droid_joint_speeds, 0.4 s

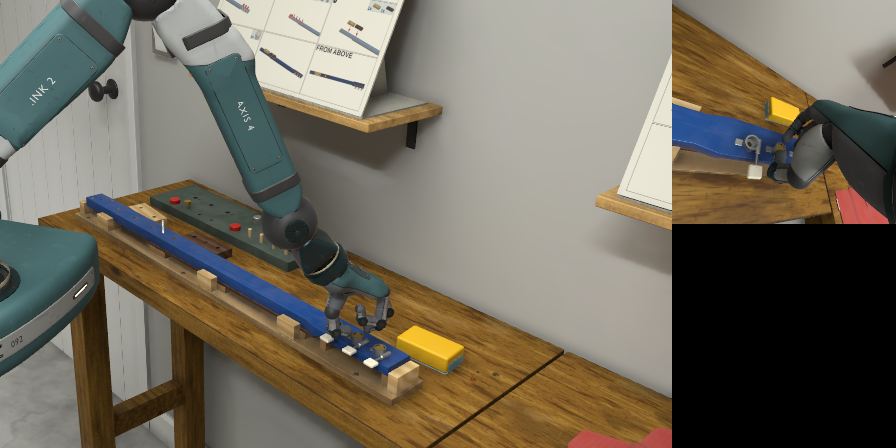R joints -34 36 120 -15 0, 487 305 930, 2 1 -100, 83 56 2, 9, tips 18 29 106, 18 62 108, 7 44 67. Torso joints 709. Base. Camera 682 -700 1547, -21 89 -39, 97 25 5

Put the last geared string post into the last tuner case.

[-0.01, -0.03, 0.01, 0.02, 0.00, 0.87, -0.003, 0.001, 0.000, -0.003, 0.007, 0.000, 0.000, -0.001, 0.013, 0.000, 0.000, 0.000, 0.000]
